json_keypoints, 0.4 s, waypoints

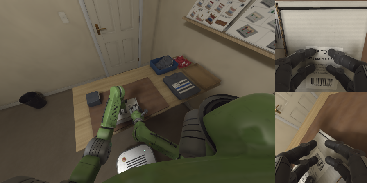R 418 -120 919, 86 -16 -48, -47 -60 -65, 14, tips 19 -15 147, 18 15 147, -18 15 147, -18 -15 147. L 456 -14 882, 1 0 -100, 100 -2 1, 23, tips 18 20 147, 18 -19 147, -18 -19 147, -18 19 147. Base. Camera 100 -24 1593, 56 -19 -81, -33 -94 0
{"right": {"points": [313.8, -100.1, 976.4, 425.5, -109.6, 930.4, 409.7, -129.8, 908.5], "thumb": [18.5, -14.8, 146.7], "index": [18.4, 14.9, 146.9], "middle": [-18.4, 15.4, 146.6], "ring": [-18.4, -14.7, 146.6]}, "left": {"points": [454.6, -13.7, 1002.2, 477.0, -14.1, 882.4, 434.0, -13.1, 882.0], "thumb": [18.2, 19.9, 146.8], "index": [18.4, -19.0, 146.9], "middle": [-18.4, -18.6, 146.6], "ring": [-18.4, 19.1, 146.7]}, "base": [0.0, 0.0, 0.000]}

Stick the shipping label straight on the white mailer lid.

{"right": {"points": [259.1, -103.3, 1010.4, 370.7, -113.0, 964.3, 355.1, -133.0, 942.7], "thumb": [18.5, -14.4, 147.0], "index": [18.4, 14.3, 147.2], "middle": [-18.4, 15.1, 147.0], "ring": [-18.4, -14.6, 146.6]}, "left": {"points": [452.0, -61.4, 999.8, 473.8, -62.2, 879.7, 430.1, -59.7, 879.8], "thumb": [18.2, 20.4, 147.8], "index": [18.4, -19.1, 147.0], "middle": [-18.4, -19.4, 147.3], "ring": [-18.4, 21.3, 147.8]}}
